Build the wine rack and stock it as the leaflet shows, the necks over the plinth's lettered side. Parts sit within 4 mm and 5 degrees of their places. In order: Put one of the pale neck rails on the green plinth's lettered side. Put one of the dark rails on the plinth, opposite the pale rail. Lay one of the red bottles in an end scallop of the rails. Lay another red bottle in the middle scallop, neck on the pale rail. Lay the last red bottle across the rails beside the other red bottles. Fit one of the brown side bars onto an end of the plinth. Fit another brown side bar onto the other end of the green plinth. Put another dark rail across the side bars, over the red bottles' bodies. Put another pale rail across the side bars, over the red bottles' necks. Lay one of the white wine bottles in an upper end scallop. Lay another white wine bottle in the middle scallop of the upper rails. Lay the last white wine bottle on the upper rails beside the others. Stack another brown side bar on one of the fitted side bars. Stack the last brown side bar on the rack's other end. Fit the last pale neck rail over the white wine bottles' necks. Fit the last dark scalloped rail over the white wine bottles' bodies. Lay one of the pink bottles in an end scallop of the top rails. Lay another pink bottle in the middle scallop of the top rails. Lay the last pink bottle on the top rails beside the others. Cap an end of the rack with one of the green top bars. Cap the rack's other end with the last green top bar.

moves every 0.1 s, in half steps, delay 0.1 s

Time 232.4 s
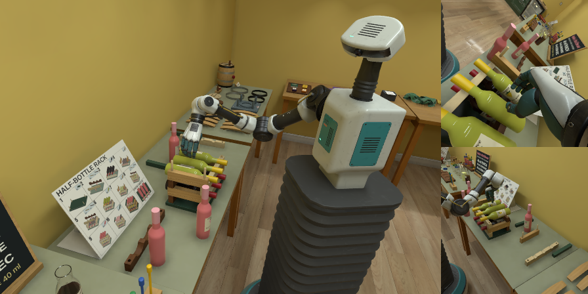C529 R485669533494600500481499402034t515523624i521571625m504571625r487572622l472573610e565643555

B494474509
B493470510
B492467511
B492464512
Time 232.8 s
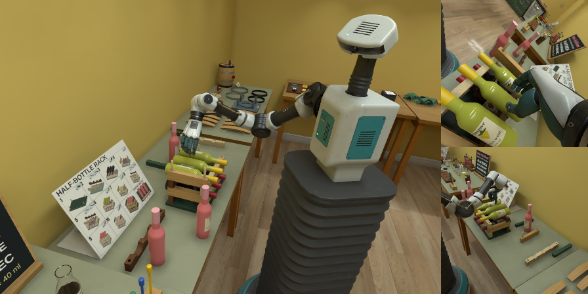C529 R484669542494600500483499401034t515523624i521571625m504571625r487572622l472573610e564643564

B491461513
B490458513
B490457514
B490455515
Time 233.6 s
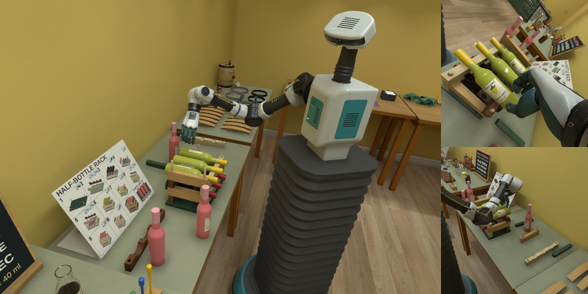C529 R480669568494600500491499400034t515523624i521571625m504571625r487572622l472573610e558643596

B490457515
B490459514
B490460513
B491463512
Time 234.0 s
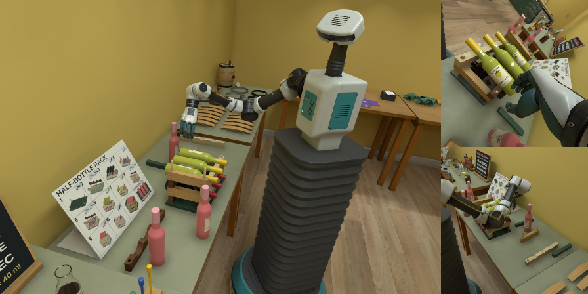C529 R478669581494600499496499400034t515523624i521571625m504571625r487572622l472573610e554643613

B492467511
B493471510
B494474508
B495478507
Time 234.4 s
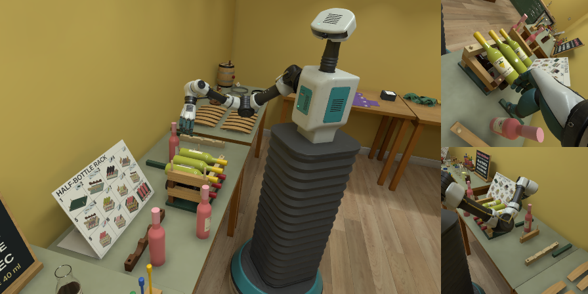C529 R475669591494600499499499400034t515523624i521571625m504571625r487572622l472573610e550643625

B496483505
B497489504
B499493502
hold
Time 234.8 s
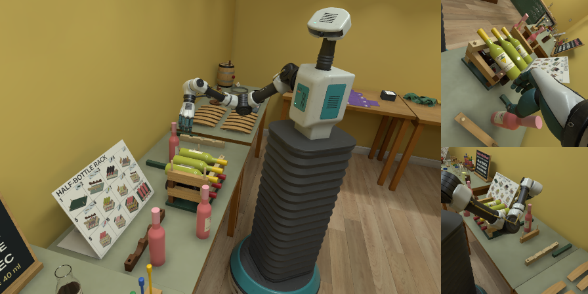C529 R474669597494600499501499400034t515523624i521571625m504571625r487572622l472573610e548643632

hold
hold
hold
hold
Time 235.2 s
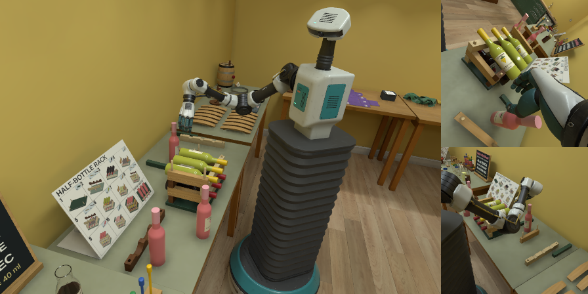C529 R473669596494600499501499400034t515523624i521571625m504571625r487572622l472573610e548643633

R506524528501502502500
R509552552501504504500
R514564563500504504500
R514562563500504504500
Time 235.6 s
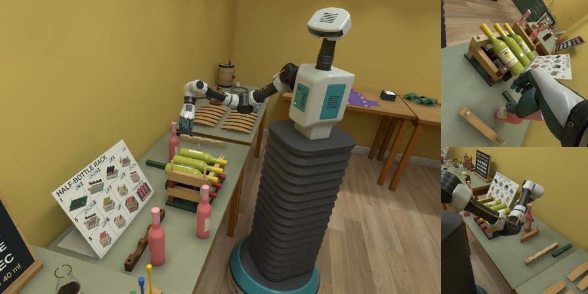C529 R474675602493600500500500400034t515523624i521571625m504571625r487572622l472574610e551643637

R510564560500504506500
R508566555501506508500
R502572549502508510500
R493574537502510510500
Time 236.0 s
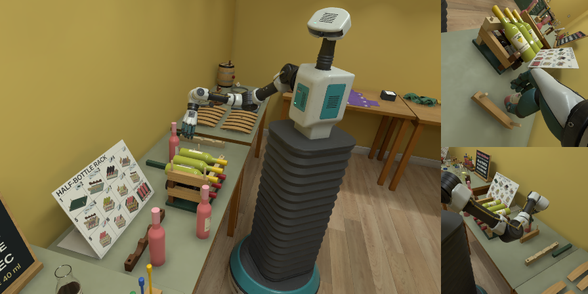C529 R475690615489599500496499400034t515523624i521571625m504571625r487572622l472574610e558642645

R487568516501510508500
R485554499502508506500
R488528492501504504500
R496506495
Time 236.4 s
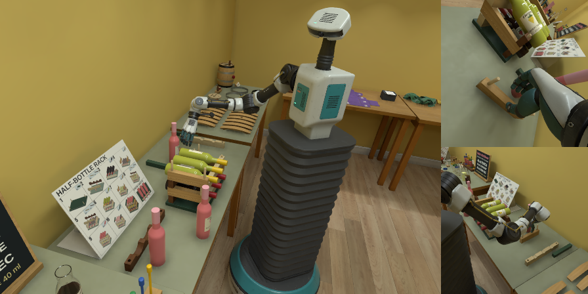C529 R473704620483599501490500401034t515523624i521571625m504571625r487572622l472573610e559646641

hold
hold
R502520499
R501540497
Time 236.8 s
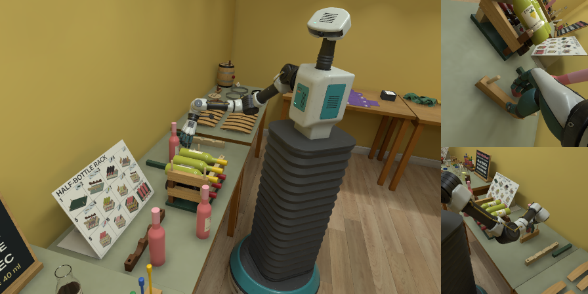C529 R472705620483598502489500401034t515523624i521571625m504571625r487572622l472574610e558646640

R500542496501500502500
R499530498
R501524497
R504516499
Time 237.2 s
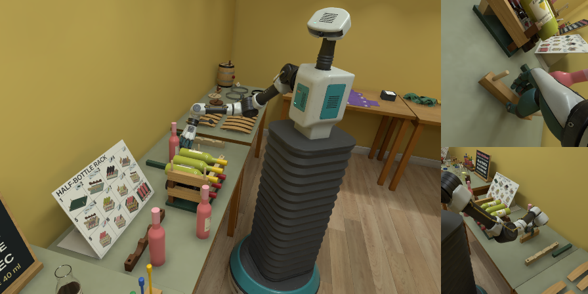C529 R472714620482598502489500401034t515523624i521571625m504571625r487572622l472574610e557649636

R504506499
hold
hold
Rt500504500i500496500m500495500r500494500l500495500
hold
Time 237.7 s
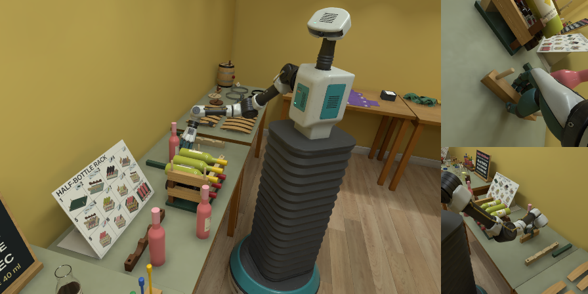C529 R472717620482598502489500401034t515523624i521571625m504571625r487572622l472574610e557649634

Ri500496500m500495500r500494500l500495500
Rt500503500i500496500m500495500r500494500l500494500
Rt500503500i500496500m500495500r500494500l500494500
Ri500495500m500495500r500494500l501494500
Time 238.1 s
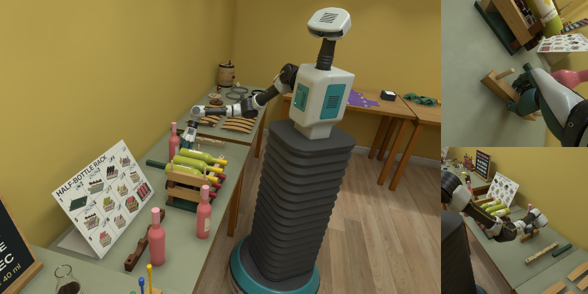C529 R472717620482598502489500401025t515527624i521567625m504565625r487564622l472567610e557649634

Rt500499500i499500500m500499500l501496500
Rt500509498i499496499m500498499r500498499
R502498499t501520494i499491497m500496498
Rt502527490i500487495m500494497
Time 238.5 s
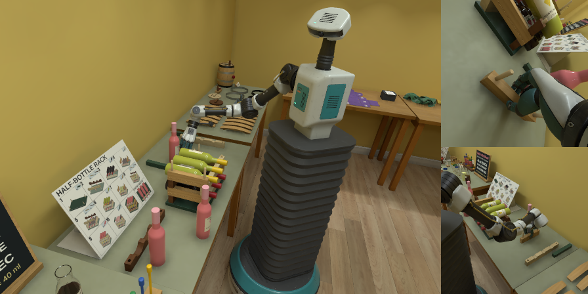C529 R472717620482598502489500401022t515527624i521565625m504563625r487560622l473561610e557649634

Rt502525491r501496498
Rt502525491i500485495m501492497l500499500
hold
R501492497
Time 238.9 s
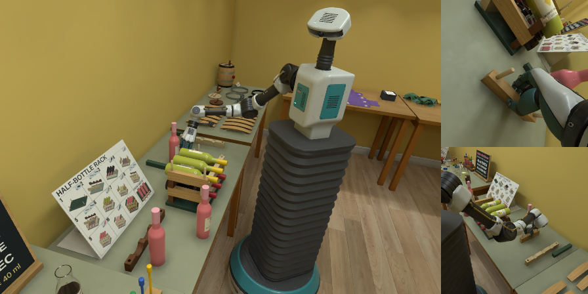C529 R472717620482598502489500401018t516530624i521564625m504563625r487560622l473561610e557649634

R502488499m500492497r500497499
R502478499
R502470499
R503460497
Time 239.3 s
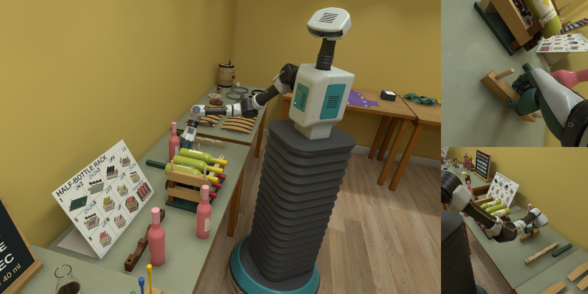C529 R472715620482598502489500401018t516530624i521564625m504562625r487560621l473560610e557649635

R504456499
R502458499
R502468499
R503482497
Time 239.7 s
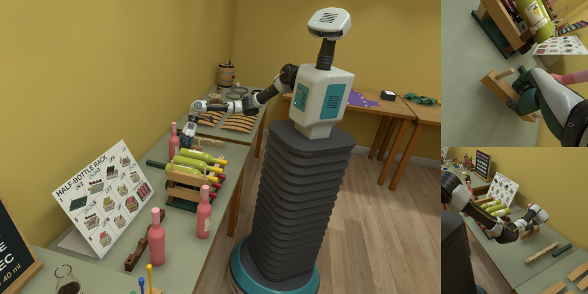C529 R472707620482598502489500401018t516530624i521564625m504562625r487560621l473560610e558647639

hold
R501494497
hold
hold
R502496499
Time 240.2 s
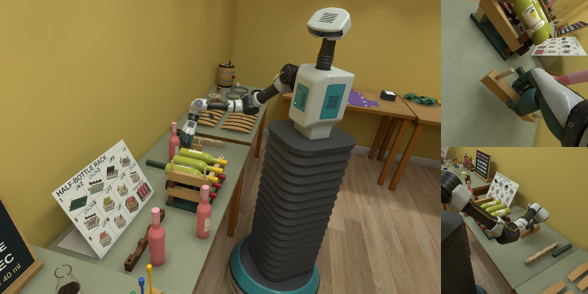C529 R472705620482598502489500401018t516530624i521564625m504562625r487560621l473560610e559647640

R517486487503500497500
R547466465508502493500
R567450446512504491500
R573444438512504491500
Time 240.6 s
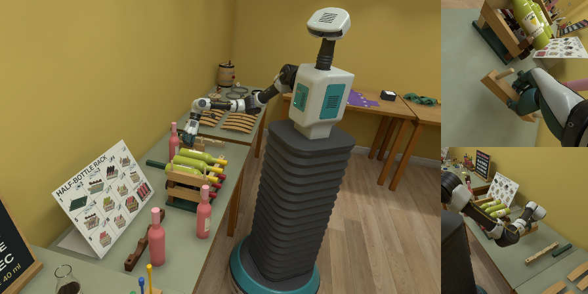C529 R478702615485599506488504401018t516530624i521564625m504562625r487560621l473560610e562647643

R564444433508502493500t500525491
R552444429505502496500
R543444421504502499500
R537444419503500501500
